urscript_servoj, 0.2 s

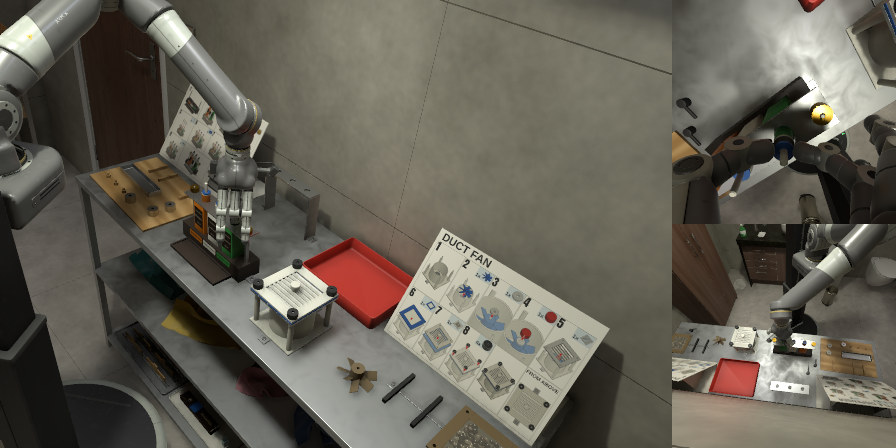R joints 13 58 -55 111 49 59 48, 338 -417 174, 0 2 -100, -98 -21 0, 18, tips 0 -22 158, 30 100 174, 0 19 160, -30 100 174. Torso joints 938. Base. Camera -779 -708 978, 82 2 -57, 11 -99 13
servoj([0.2351, 1.0085, -0.9594, 1.9357, 0.8490, 1.0363, 0.8330])
rq_move(225)
set_thumb([0.000, -0.022, 0.158])
set_index([0.030, 0.100, 0.174])
set_middle([0.000, 0.019, 0.160])
set_ring([-0.030, 0.100, 0.174])
set_torso([0.938])
set_base([0.000, 0.000, 0.0000])

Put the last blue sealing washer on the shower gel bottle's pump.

servoj([0.2392, 1.0144, -0.9527, 1.9353, 0.8604, 1.0293, 0.8297])
rq_move(249)
set_thumb([0.000, -0.020, 0.157])
set_index([0.030, 0.100, 0.173])
set_middle([0.000, 0.015, 0.158])
set_base([0.000, 0.000, -0.0001])
